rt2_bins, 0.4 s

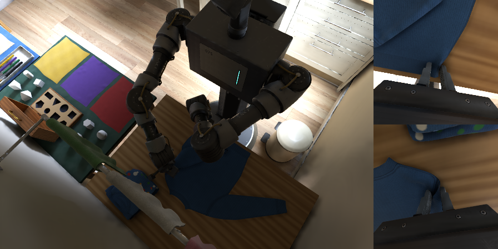R 557 -1 795, 0 1 -100, -1 -100 -1, 22. L 263 1 794, 0 0 -100, -1 -100 0, 22. Base. Camera 618 266 1949, -25 -28 -93, -60 79 -8

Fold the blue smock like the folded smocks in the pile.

0 128 129 128 129 128 128 216 129 128 128 128 129 128 217 128 128 128
